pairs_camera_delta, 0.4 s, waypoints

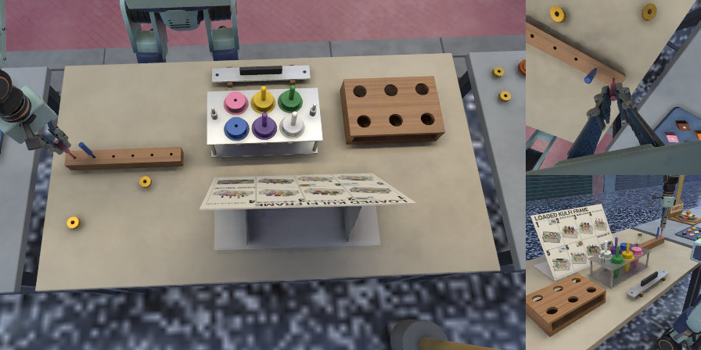R -489 -74 967, 0 32 95, -69 69 -23, 11. Base. Camera 1022, 1 -32 -95

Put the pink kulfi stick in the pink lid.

position x=+0 y=-14 z=-40 grip=-5 | base forward=+0 left=+0 turn_left=+0.0
